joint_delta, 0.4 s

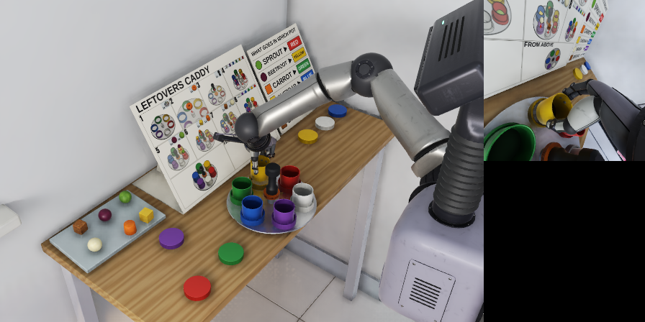R joints 121 29 30 85 -87 -74 128, 552 -279 74, 0 0 -100, 11 -99 0, 43, tips 12 9 104, 20 65 105, 5 65 105, -8 36 46. Torso joints 745. Base. Camera -5 694 950, 42 -67 -61, -85 -53 0

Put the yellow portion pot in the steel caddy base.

R486497496493496512505485t503530493i498485497m500485496r500499501 B500500500
